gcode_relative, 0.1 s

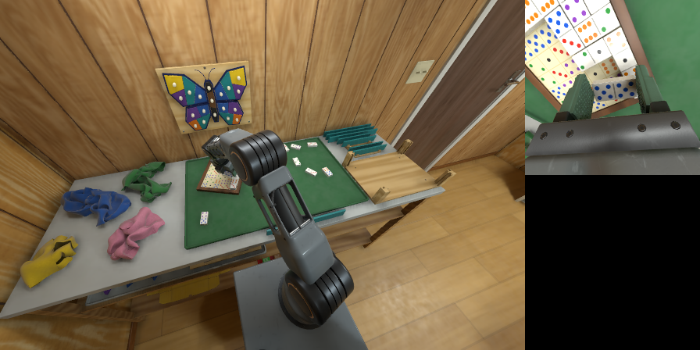R 604 135 89, 23 -20 -95, -66 -75 0, 56. Base. Camera 15 144 689, 64 -19 -75, -28 -96 0

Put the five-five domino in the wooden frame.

G91 G1 X17.8 Y5.2 Z0.2 A0.2 B0.2 C2.7 S45.8
